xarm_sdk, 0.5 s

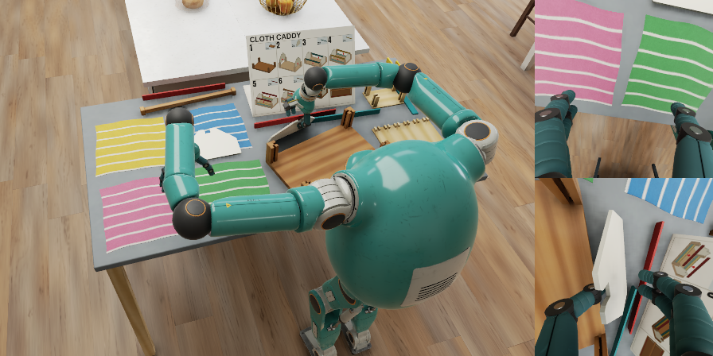R 502 57 972, 29 5 -96, 94 15 30, 40, tips 0 -29 146, 12 28 146, -12 28 146. L 341 500 1017, 0 0 -100, 0 -100 0, 126, tips 0 75 145, 12 -74 147, -12 -74 147. Base. Camera -535 683 2090, 57 -29 -77, -40 -91 5
right.set_servo_cartesian([502.3, 57.0, 971.9, 162.8, 0.0, 99.1])
right.set_gripper_position(267)
right.move_thumb(0.0, -28.9, 145.6)
right.move_index(11.5, 27.9, 146.4)
right.move_middle(-11.5, 27.6, 146.3)
left.set_servo_cartesian([340.9, 500.0, 1016.7, -180.0, 0.0, 0.0])
left.set_gripper_position(850)
left.move_thumb(0.0, 75.2, 145.4)
left.move_index(11.5, -74.1, 146.5)
left.move_middle(-11.5, -74.1, 146.5)
base.move(0.0, 0.0, 0.0)

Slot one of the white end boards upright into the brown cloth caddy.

right.set_servo_cartesian([506.4, 59.2, 972.2, 164.5, 0.2, 98.3])
right.move_thumb(0.0, -29.3, 145.5)
right.move_index(11.5, 28.1, 146.4)
right.move_middle(-11.5, 27.8, 146.3)
left.set_servo_cartesian([340.9, 500.2, 1016.6, -180.0, 0.0, 0.0])
base.move(0.0, -0.1, 0.0)
